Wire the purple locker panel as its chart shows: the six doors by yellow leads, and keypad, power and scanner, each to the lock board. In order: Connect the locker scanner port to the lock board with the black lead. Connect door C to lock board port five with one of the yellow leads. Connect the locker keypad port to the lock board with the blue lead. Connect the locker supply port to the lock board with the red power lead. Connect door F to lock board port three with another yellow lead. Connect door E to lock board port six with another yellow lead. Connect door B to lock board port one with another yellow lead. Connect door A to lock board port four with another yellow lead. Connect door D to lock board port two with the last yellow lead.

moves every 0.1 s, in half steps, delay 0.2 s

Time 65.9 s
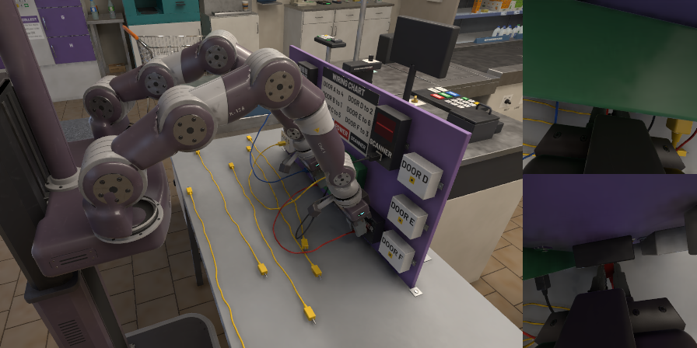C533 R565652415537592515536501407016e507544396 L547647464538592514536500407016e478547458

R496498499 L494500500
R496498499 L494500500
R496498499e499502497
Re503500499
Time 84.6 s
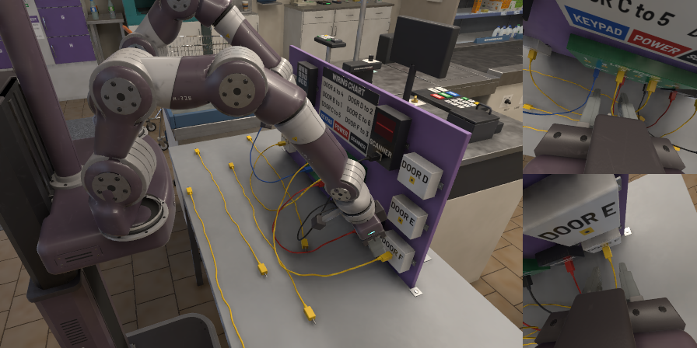C533 R564638387544589514516507402034e491538377 L531611470538590521549500413034e457517459

R429500489507538505500 L424454560499474502500
R425502487504538506500 L426460567500474500500
R423504488501538507500 L429472575502472501500
R420506489499538508500 L432482583501472503500
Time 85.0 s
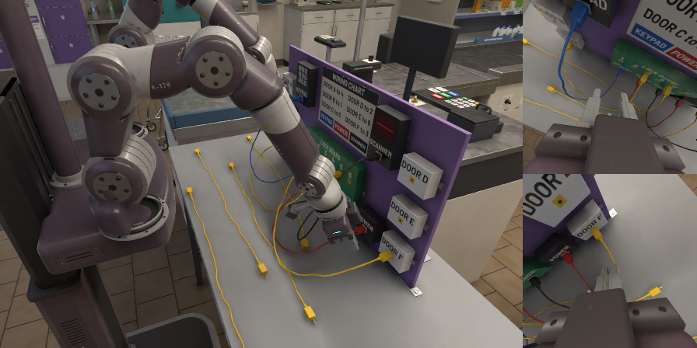C533 R550637385545589507488514402003e483531377 L515601482533591527564499423034e443507463

R413510491494538510500 L439492588501472503500
R406512497491536511500 L442502591500472500500
R400516512487532512500 L447510593500472500500
R397520525482528512500 L450516592502474501500
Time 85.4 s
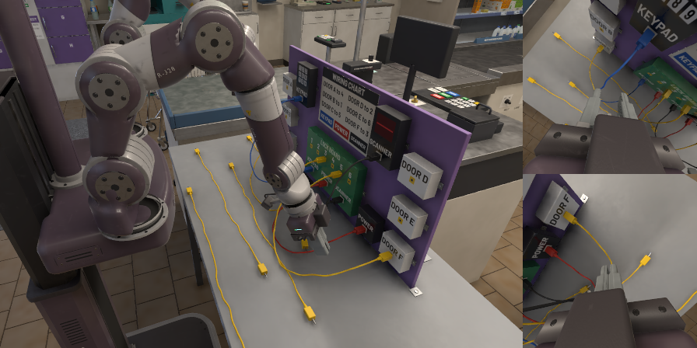C533 R533639383540592493461510408003e483523381 L502598499527591533578500438034e434503467

R408522547477520508500 L456522594502474501500
R426524567476512506500 L460528594502472501500
R450526586478512500500 L464534595502472501500
R473526593483518493500 L469540593502472501500
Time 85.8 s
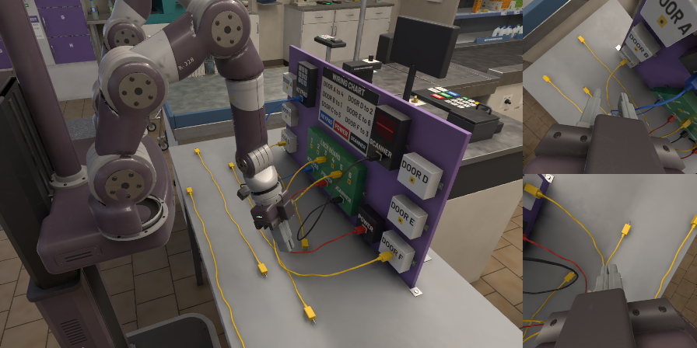C533 R514643390531591475445496417003e483521396 L493602519520591537589500453034e434503474

R498520585491526490500 L474544591502474501500
R518514568498532488500 L478546588502474501500
R531508547504536489500 L482552583503474499500
R537504532508536490500 L488556579503472499500
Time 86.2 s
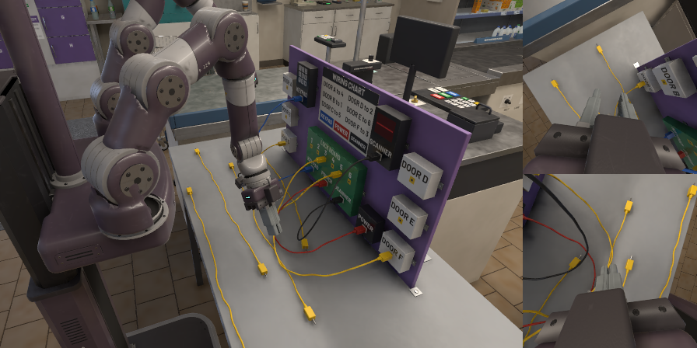C533 R510647408531586460432490427003e480529418 L487611538512591540596500471034e439509485

R540502523507536492500 L495562578503472499500
R541500516507536492500 L498566575503474499500
R539500516509536495500 L501570572500474500500
R539500516510538496500 L502572570500474500500
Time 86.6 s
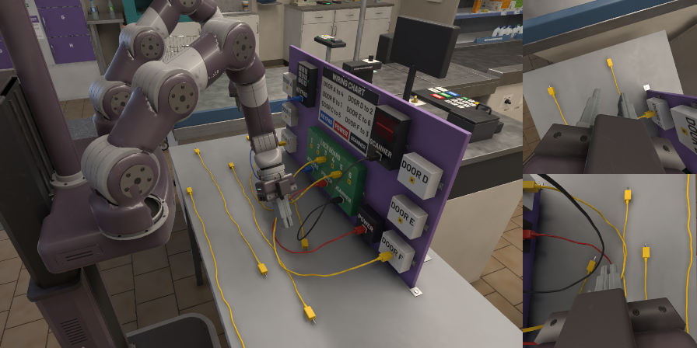C533 R518648415525586455415497448003e484534422 L485624555504591542600500491034e446519498

R538504513510536496500 L505572567503474499500
R536508512510536497500 L506574565503474499500
R528518511508536501500 L505576558503474499500
R519528507507536503500 L503578546503476499500
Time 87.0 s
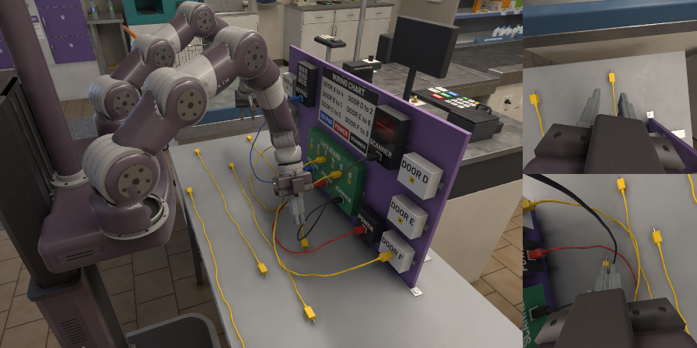C533 R527649419515588456404503474003e490538421 L486640570495591541599501510034e453536510

R509538504507528505500 L500572526503482499500
R500542500504518506530 L497556507503490499500
R497528497501510503500 L496530499503496499500
L499508497
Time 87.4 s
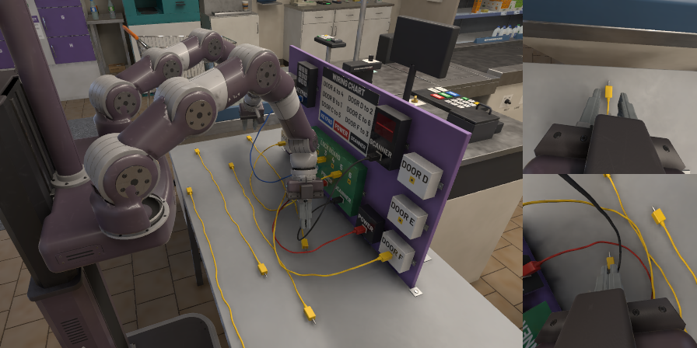C533 R530656421502590457400501497004e496546420 L487655579489591540597501525034e457555517

L499500497
hold
hold
R499500497
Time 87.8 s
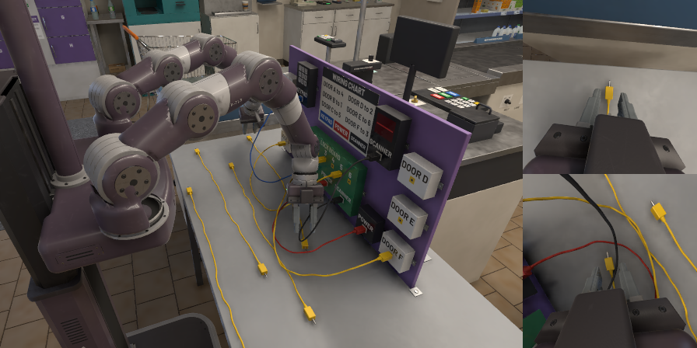C533 R530659421500590457400500500033e497550420 L487658579489591541597500526034e457559518

hold
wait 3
L498496495
R500498496 L499494493
hold
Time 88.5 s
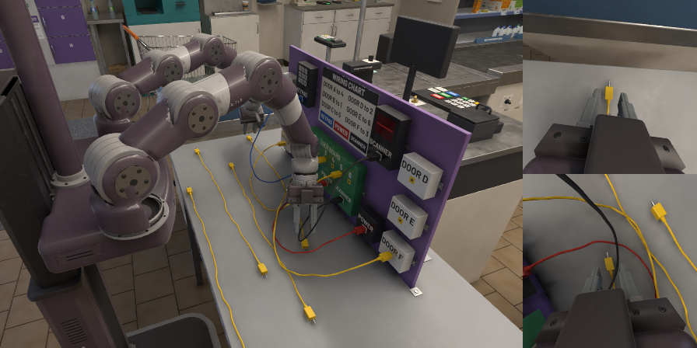C533 R530659421500590457400500500033e497550421 L487658579489591541597500526034e458559518

hold
hold
R499476508500498500500
R500458515500496500494
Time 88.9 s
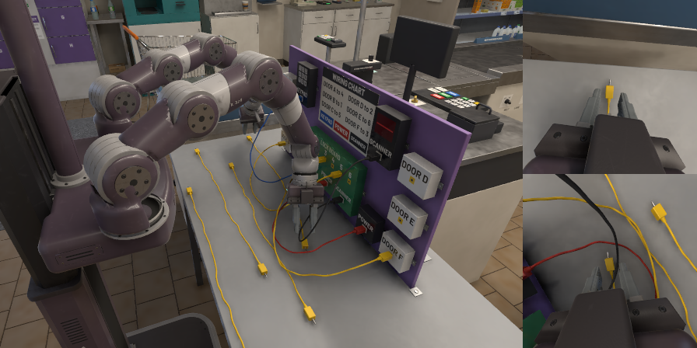C533 R530659420500591457400500500033e497550420 L487658578489591541597500526034e458558517

R509460504
R522474487
R531490478
R531506471
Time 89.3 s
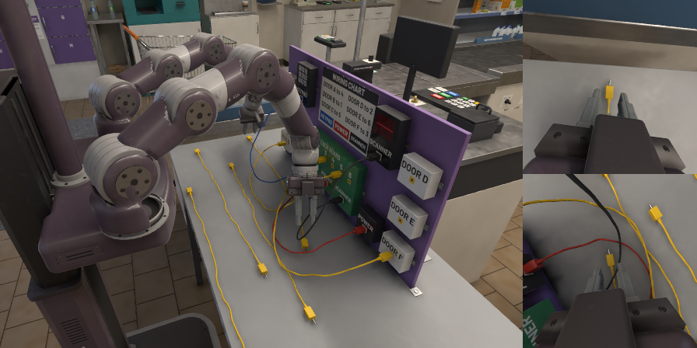C533 R531653422501590457400500498027e496546420 L487658578489591541597500526034e458558517

R519524473
R507540477
R496548479
R489546480501500498504
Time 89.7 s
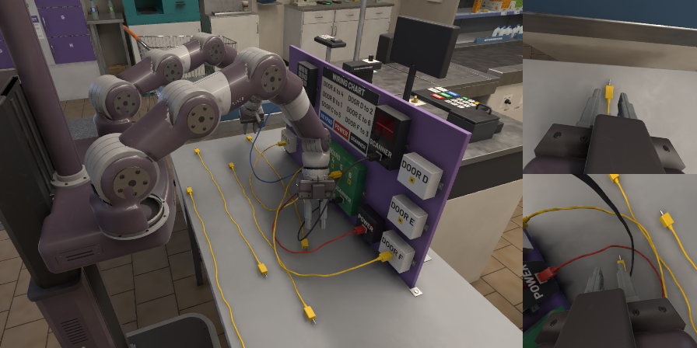C533 R537654418501590457400500498027e499548417 L487658578489591541597500526034e458558517

R480530496
R471514512502500501506
R471502519
R474498516
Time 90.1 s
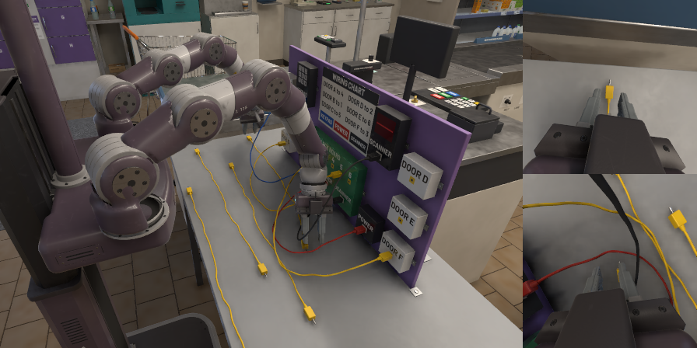C533 R535663415501590457400500498031e501553417 L487658578489591541597500526034e458558517

R484498507 L499498497
hold
hold
hold
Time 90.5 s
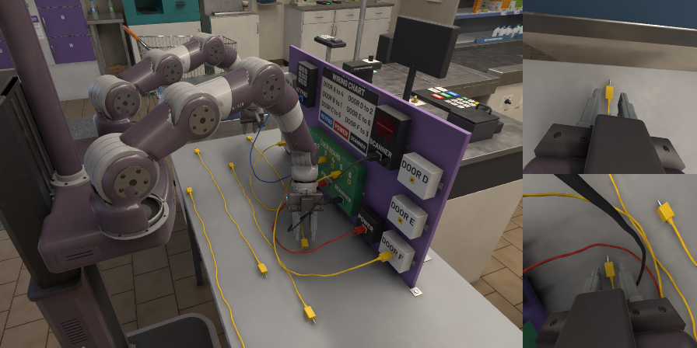C533 R530663418501591458400500498033e499553420 L487658578489591541597500526034e458558517

hold
L497510503500488500500
L495522507500480500500
R498504499 L498526506500486500500
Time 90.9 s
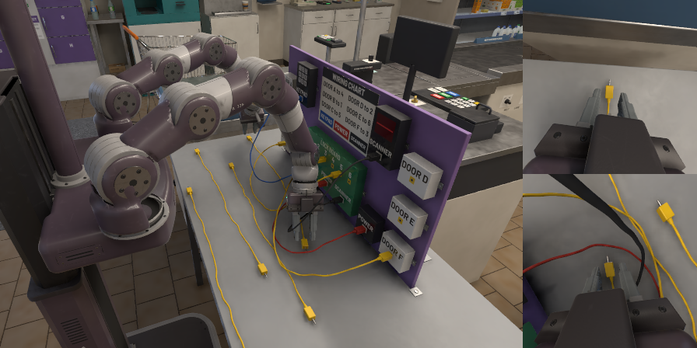C533 R530663418501591458400500498033e499553420 L487658578489591541597500526034e458558517

R498510499 L500522500
R499516497 L499520497
R500518496 L499516497
R499516497 L499514497
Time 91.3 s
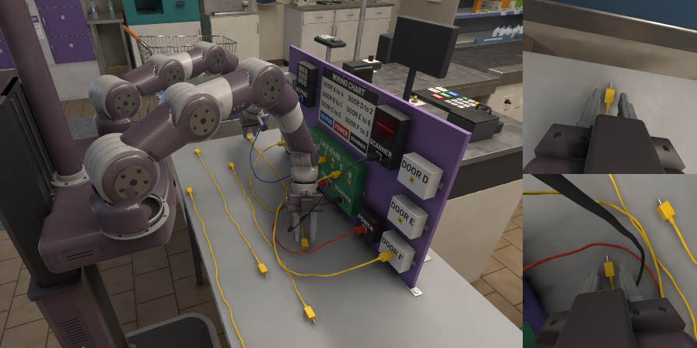C533 R530664419501591458400500498033e499554420 L486663580485591539594500535034e458566518

R499514497 L499514497
R499510497
L499504497
L499504497
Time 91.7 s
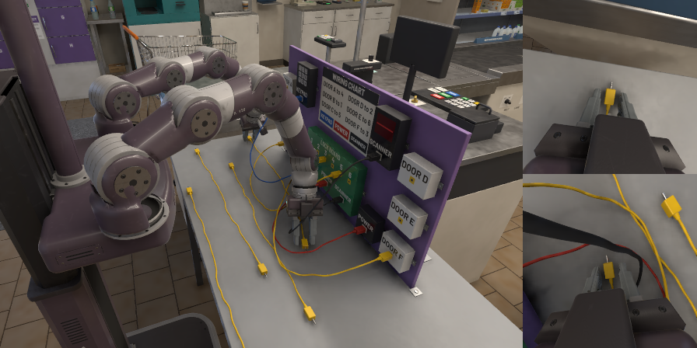C533 R530668418501591458400500498033e500556421 L487667580485591540594500535034e459569519

hold
R499500497
R497466497
R497426497501500498491
R495408502
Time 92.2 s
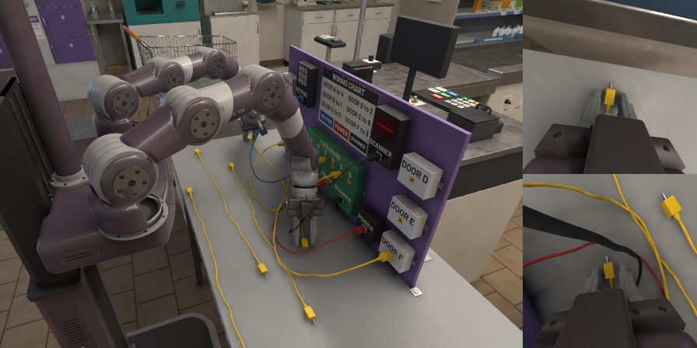C533 R530667418500591458400499498033e500557421 L487667580485591540594500535033e459569519

R486416503498500499488
R461446500
R437476496
R429506489
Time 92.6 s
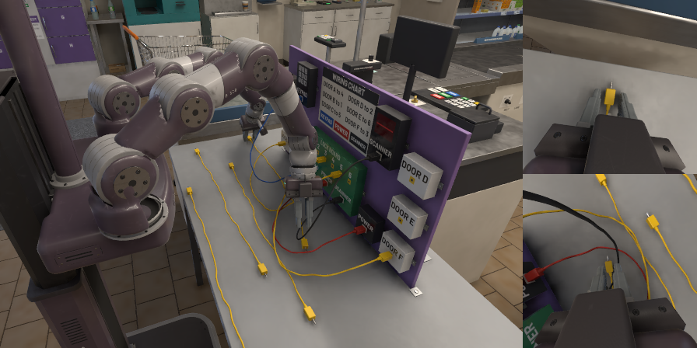C533 R528650419502591458400501498016e495543418 L487667580485591540594500535033e459569519

R438530484499500502504
R464556483
R490568487502502501508
R521552496502502501500
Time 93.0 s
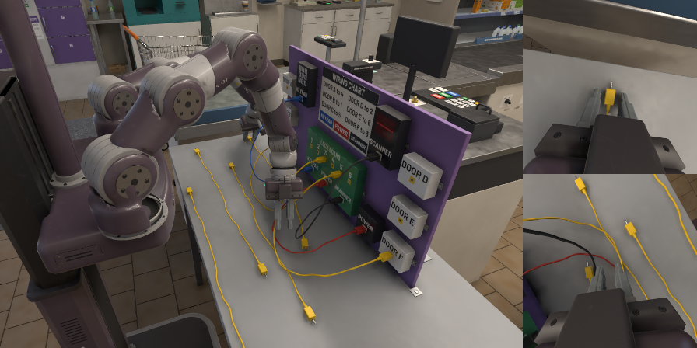C533 R514653416502590457400501497020e490538420 L486667580485591540594500535034e459569519

R546528503500500500504
R557510508
R556502510
R548500511
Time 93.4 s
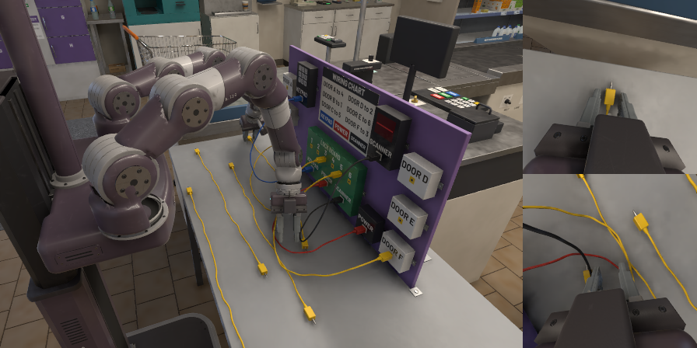C533 R520663416501590457400500498032e495548421 L487667580485591540594500535033e459569519

R537498509
R520498504
hold
hold
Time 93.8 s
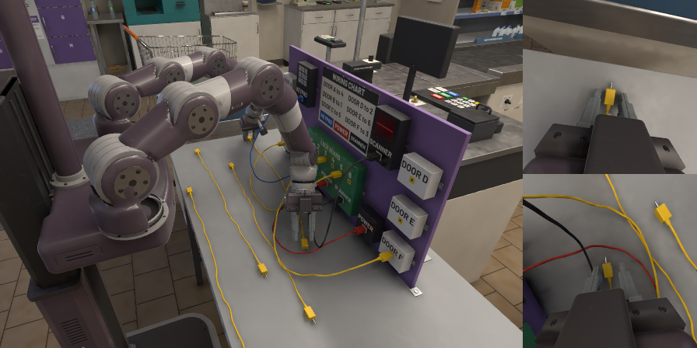C533 R530663418501590457400500498032e498553420 L487667580485591540594500535033e459569519

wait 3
R500500500
hold
R500498500
hold
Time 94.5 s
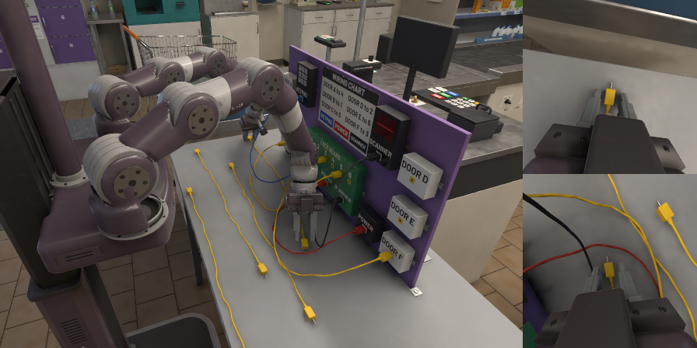C533 R530663418501591457400500498032e499553420 L487667580485591540594500535033e459569519

hold
R498506499
R499514497
R499518497
R501516498
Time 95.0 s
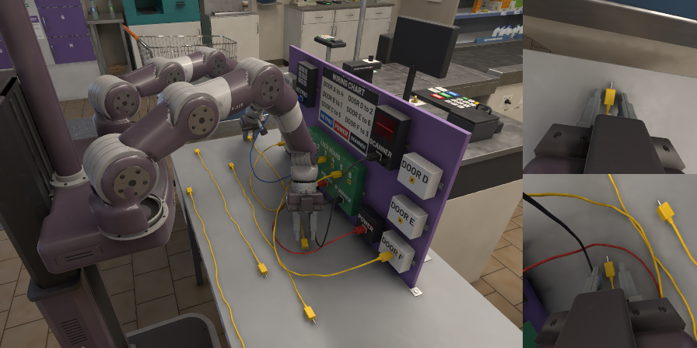C533 R530664418501591458400500498032e499554420 L487667580485591540594500535034e459569519

R500514500
R498514499
hold
R499508497502502501500
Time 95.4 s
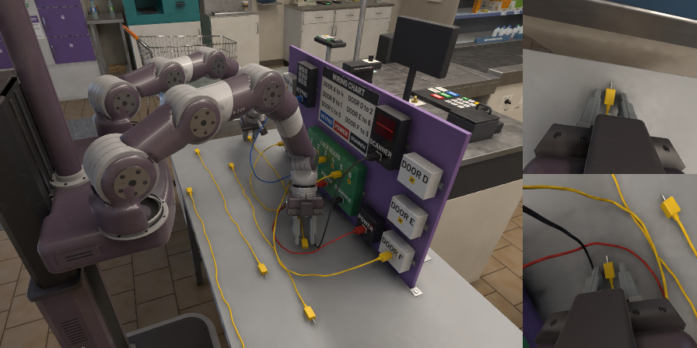C533 R530667418501591457400500498032e499557421 L487667580485591540594500535033e459569519

hold
hold
R498504499 L499500497
R498500499501500498468 L499498497500500500466
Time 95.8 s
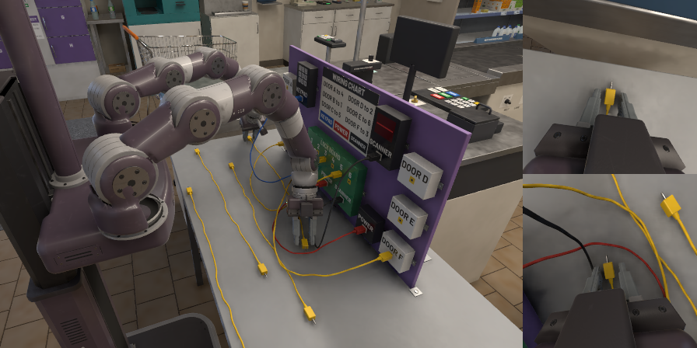C533 R530668418500591458400500499032e500557420 L486667580486591540594500535034e459569519

hold
hold
R497500497500500500500
hold
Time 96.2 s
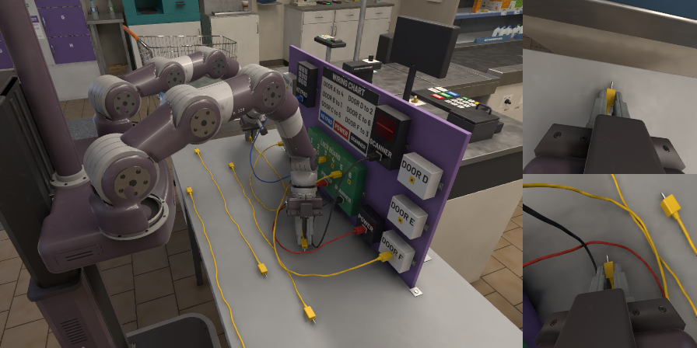C533 R530668419501591458400500499016e499557421 L487667580486591540594500535016e459569519

L496496499
hold
L497496497
R481490494 L502472490500502500500
R459478490e491464507 L504444480500504500500e504480495
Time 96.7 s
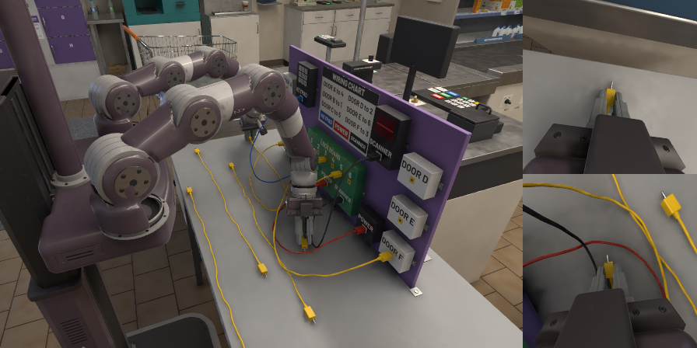C533 R530668419501591458400500499016e499556421 L486667580485591540594500535016e459569519

R442466488500492500500e493472506 L492434456500512500500e499416480
R429460482499482502500e465442507 L474442425500520500500e504436491
R424462480500474500500e475464503 L460456406500526500500e492394467
R422474475500470500500e457454511 L454468400500526500500e494440483
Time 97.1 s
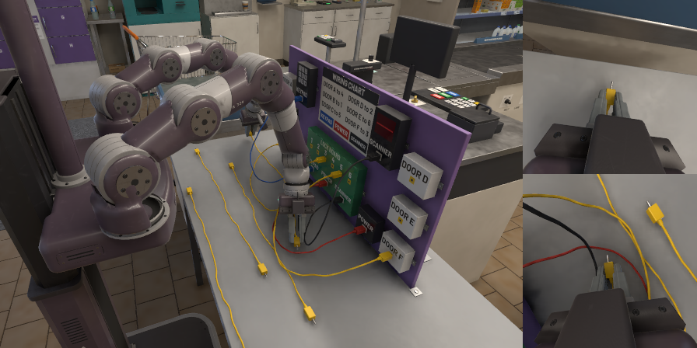C533 R523664417502591458400500496016e496550422 L487659576487590541595500531016e458559516

R424482474500468500500e456462508 L455474398497526501500e489424463
R424492469499468502500e459476510 L453480397497524501500e486440460
R435486457499468502500 L458476395498524499500e487442456
R449478445500468500500 L463478393499526502500
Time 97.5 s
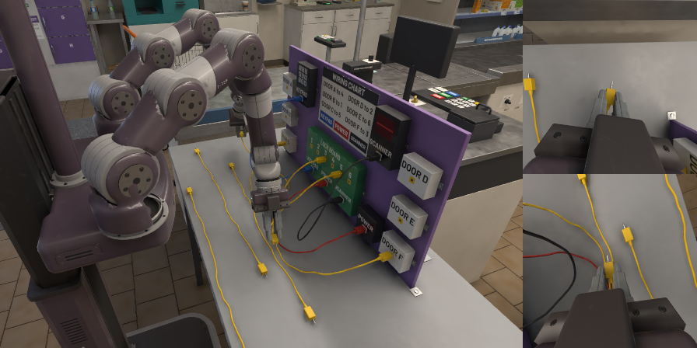C533 R507658413511591459403501475016e487539424 L478651556495590543599500512016e455539508

R470466436500468500500 L471478391499526502500
R491456432497468501500 L479476390497526501500
R506452431497468501500 L490474390498526499500
R514452432498468499500 L500474392500524500500
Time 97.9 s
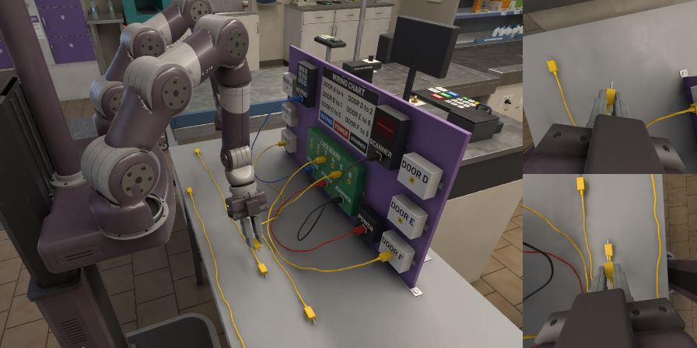C533 R496653403520591463412501453016e480532421 L471646535503590543600500494016e453528497

R521450433499466497500 L509474392500524500500
R526448435498466499500 L517472393500526500500
R529448438498468499500 L524472393497526501500
R536448443498468499500e471458411 L531472396497526501500
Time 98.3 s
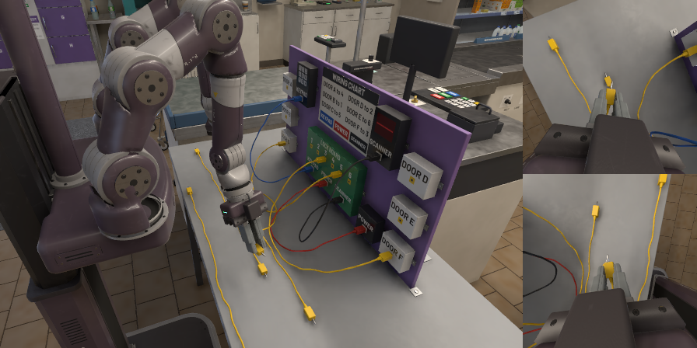C533 R499643389528591469426500433016e478521405 L471641512510590542597500476016e451521481

R543450446498468499500e461462415 L538470399498526499500
R548450450499468497500 L542470401498526499500
R554450457499468497500 L548470403498526499500
R561454462498468499500 L553472405500526500500
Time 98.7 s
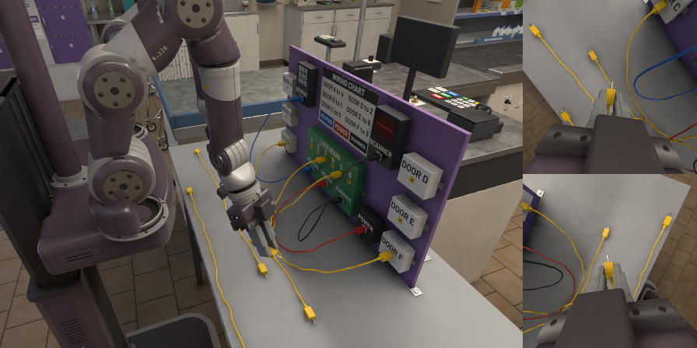C533 R506633377534591477444500417016e473512386 L477635489518590539591500458016e450515465

R567458469498466499500 L559472407500526500500
R572460477499466497500 L565472408498528499500
R574464487499468497500 L570472412498528499500
R575468496500468500500 L572472419498526499500
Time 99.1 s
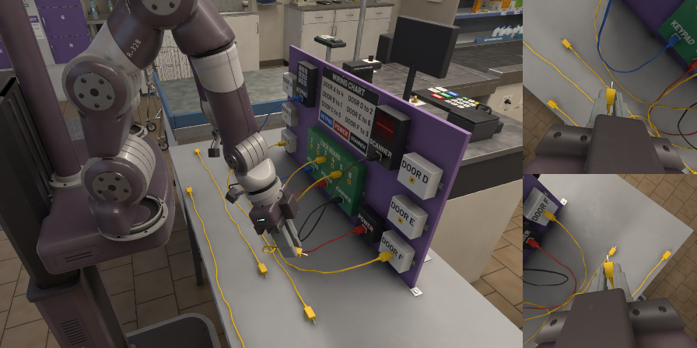C533 R518623369539591486466500406016e469506376 L487629469524590535581501442016e449512453

R563476499500474500500 L562478437498520499500
R546484503501482498500 L546484460498514499500
R534484507500488496500 L536488474498512499500
R526486506499488497500 L531488478499510497500
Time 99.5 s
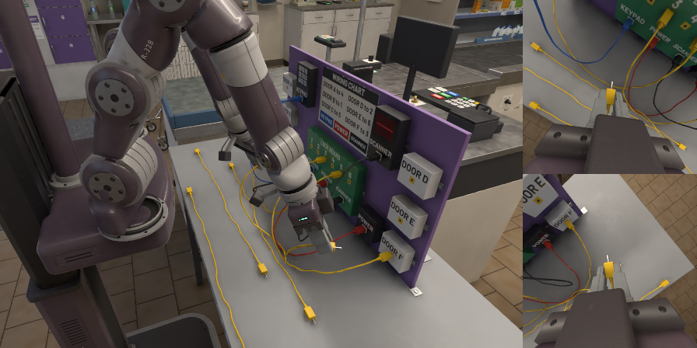C533 R534618367541591495488500401016e474505372 L501624453530591530570501428016e449512446

R525486503498488499500 L529488477501510498500
R535488503499486502500 L539488473500512500500
R557484508499478502500 L566484460500518500500
R574480510500472500500 L587480451498522499500
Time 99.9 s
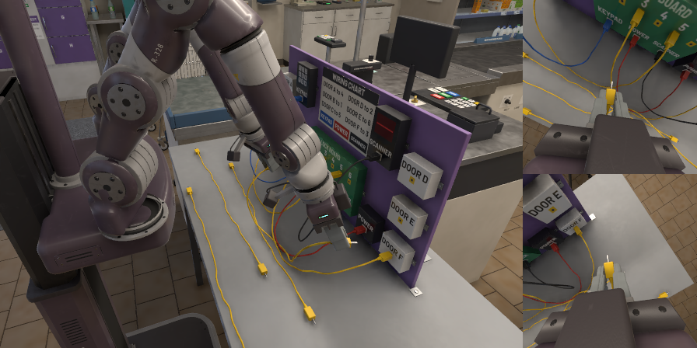C533 R540616367543590499498500400016e476506371 L509621447532591527564500423016e450514445

R579480512501468498500 L594480449498526499500
R577488518501468498500 L594484454499526497500
R567506527499468497500 L592498464499526497500
R553522534499472497500 L584514480499522497500
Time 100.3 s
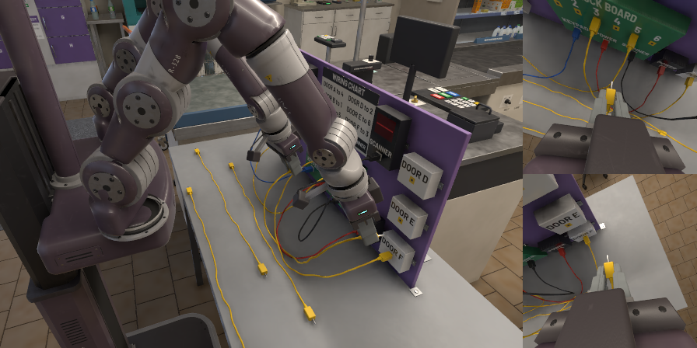C533 R555613369541591507517500401016e483510369 L525618437535591522552501414016e456519442

R538530535501482498500 L565530500499516497500
R522524526501492498500 L541532510499508497500
R507512514 L517518511501504498500
hold
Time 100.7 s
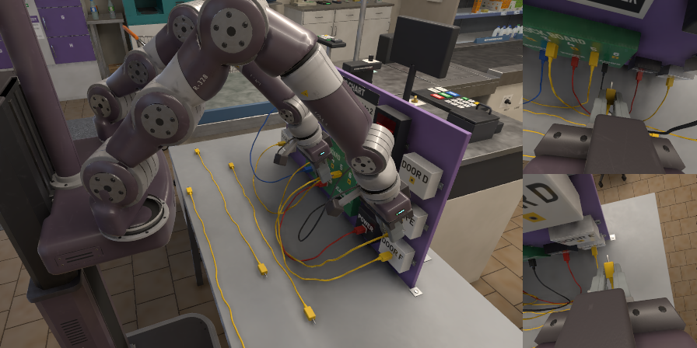C533 R567617374539591515535500406016e493517370 L543621432538591516538500407016e466530441

hold
hold
L497500501
hold
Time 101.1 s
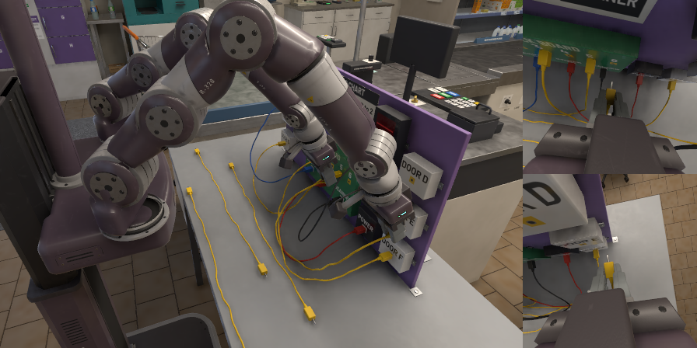C533 R569619376540591515536500407016e495519370 L546623433539591516536500407016e468532441

R496498505
R496496505
hold
hold
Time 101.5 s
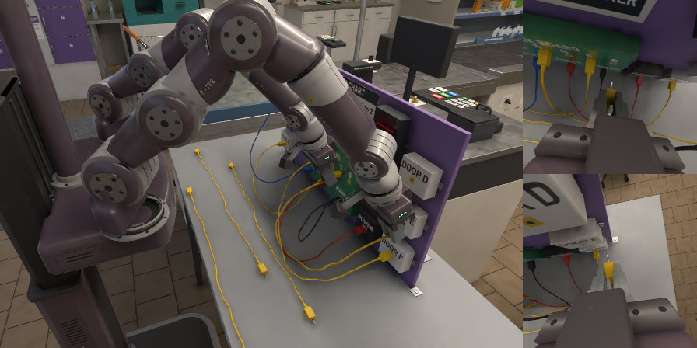C533 R569619376539591515536500407016e495519371 L546624433539591516536501407016e468533441

hold
R495508524 L505508504
R492518546 L511518509
R495522556 L519520512
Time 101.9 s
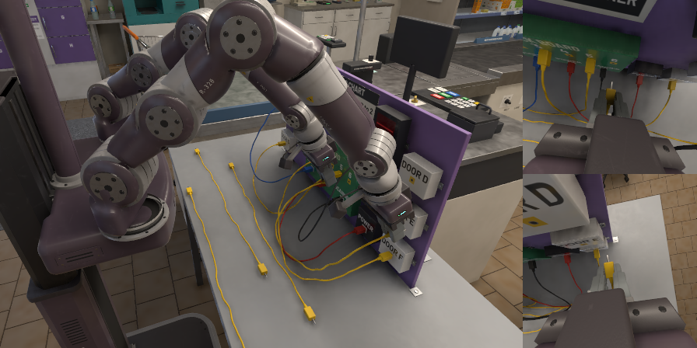C533 R569619377540591515536500407016e495519371 L546624433539591516536501407016e468533441

R501518552 L523518513498498499500
R507512537 L523510512
R509504521 L520504510
R505498509 L510498506
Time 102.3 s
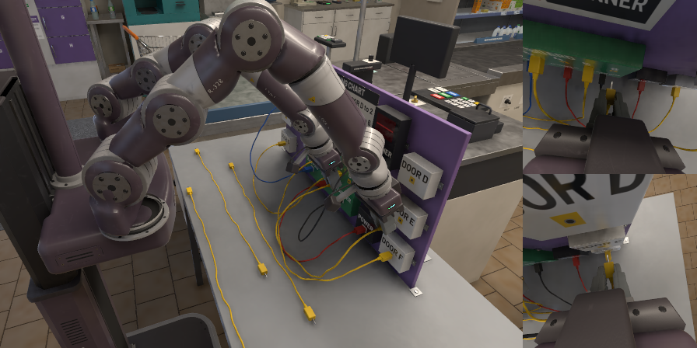C533 R569624388539591515536500407016e497521376 L550628436539591515537500407016e471538442

R500498504 L501498503
hold
hold
hold
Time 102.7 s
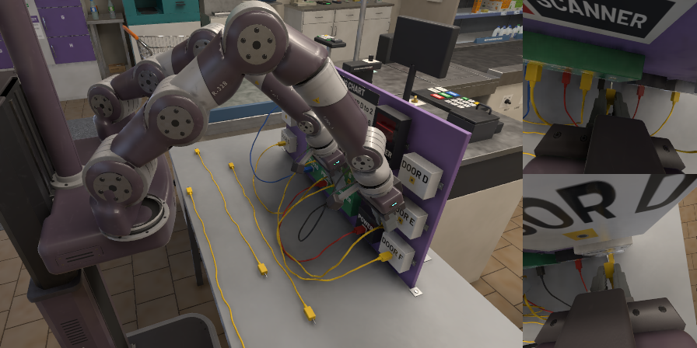C533 R570624389539591515536500407016e498522378 L553629437539591515537500407016e473540443

hold
R496496500 L497498503
L496498505
hold
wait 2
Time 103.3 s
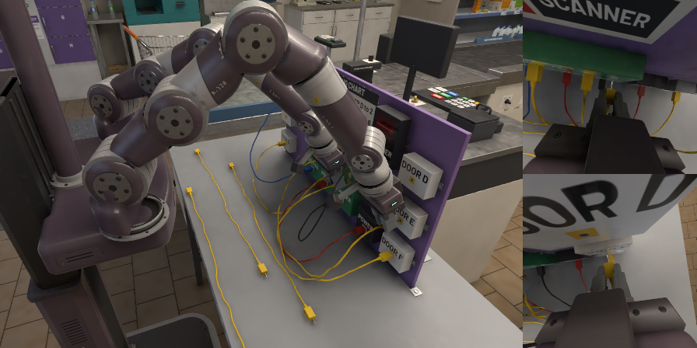C533 R570624389540591515536500407016e498522378 L553629437539591515537500407016e473540443

R500498500 L502498501
R504498501 L504496500
R505498504 L506496502
R506498507 L505498504
R507496505 L506498507
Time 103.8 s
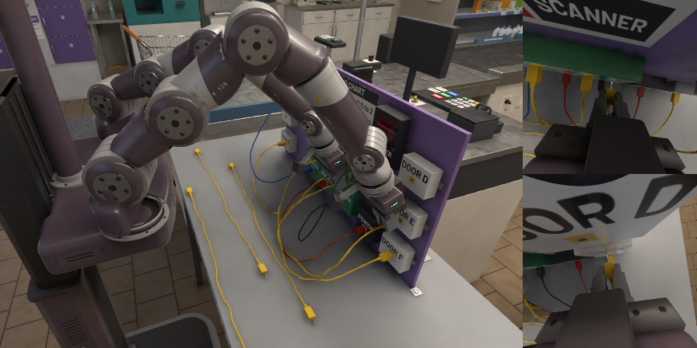C533 R571624389539591515536500407016e498523378 L554628437539591515537500407016e473541443

R509496506 L509498506
R513498505 L512498507
R520498508 L520498510
R526498510 L527498513
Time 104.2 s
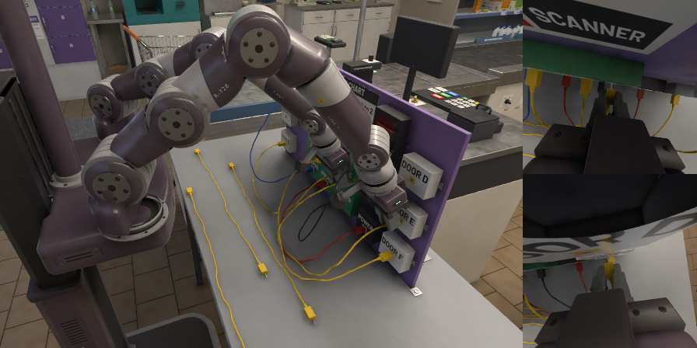C533 R573624390539591515536500407016e499524378 L555628438538591515537500407016e474542444

R528498511 L529498514
R535498514 L535498514
R541498516500502496500 L543500517
R535498514
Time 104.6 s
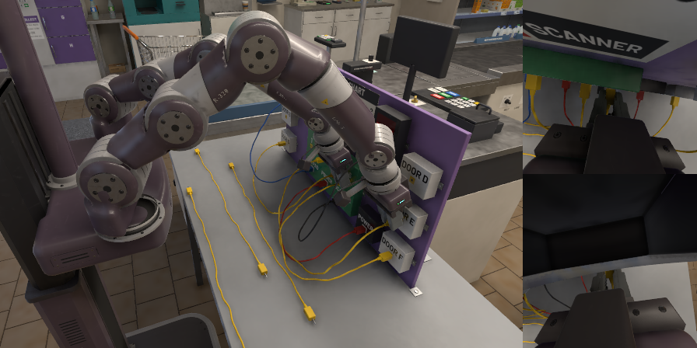C533 R574624391537591515536500407016e501526379 L556628438537592515537500407016e476546444

R509506506500500500500 L509506506499500502500 B500500500
hold
L509506506500500500500
hold
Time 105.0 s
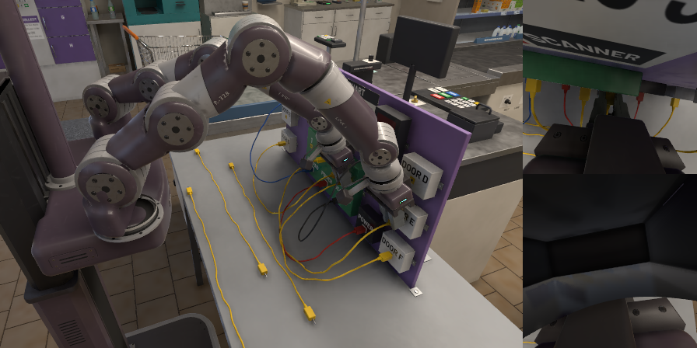C533 R575624391537592515536500407016e502528379 L557628438535592515537501407016e477549445

hold
R510506506
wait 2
R510506506500500500511 L510506506500500500511
hold
L509506506
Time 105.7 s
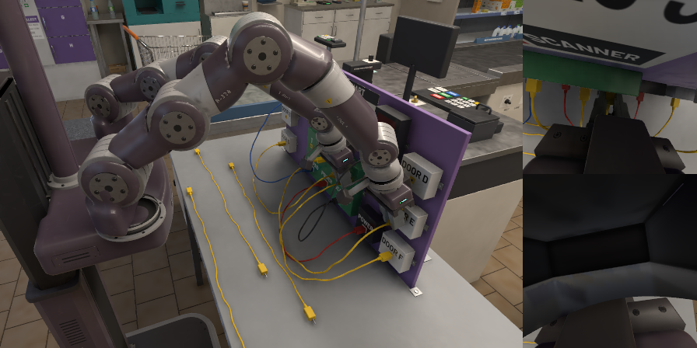C533 R575624391537592514536500407016e501527379 L557628438535592515537501407016e476547444

hold
R496490500500500500507 L496492500500500500507
R483470495 L481468494
R471452491503504499500 L457444489501494498500
